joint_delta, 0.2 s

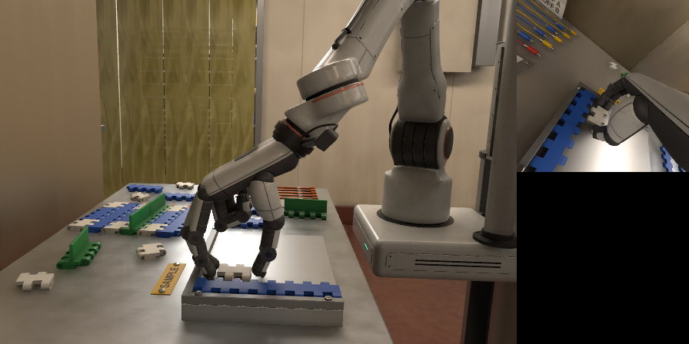R joints -58 13 115 -63 49 81, 440 413 45, 0 -1 -100, 100 -1 0, 50, tips 21 30 176, 33 103 178, 9 101 177, -14 60 80, -31 59 72. Torso joints 452. Base. Camera 379 1085 315, 4 -98 -19, -100 -5 2

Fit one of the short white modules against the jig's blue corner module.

R489498509461507537504t500499500i500502500m501504500r500500500l500500500
